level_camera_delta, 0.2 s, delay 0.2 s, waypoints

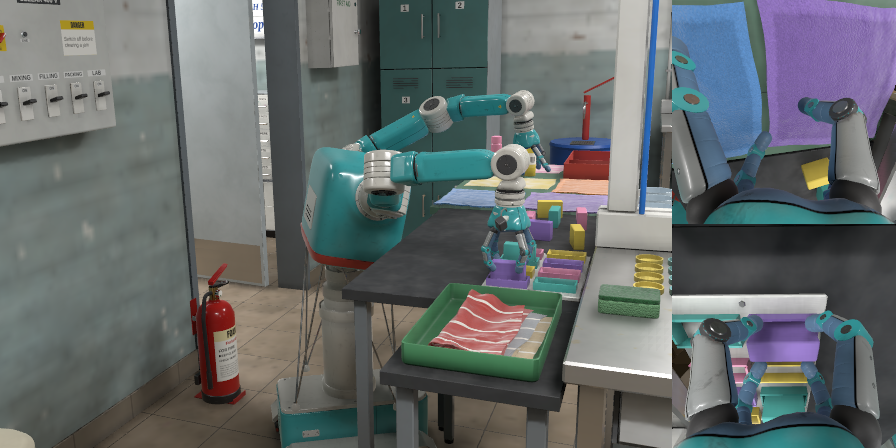R 345 453 1458, 0 100 0, -37 0 93, 60, tips 0 -37 123, 37 0 123, 0 37 123, -37 0 123. L 604 399 2285, 19 98 7, 92 -21 33, 43, tips 0 28 123, 97 0 108, 0 -29 123, -96 0 108. Base. Camera 509, -1 24 97, 100 3 0

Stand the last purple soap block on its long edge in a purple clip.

R508466517500500500501t500500500i500500500m500500500r500500500 L500500500500500501499t500500500i501500500m500500500r500500500 B500500500
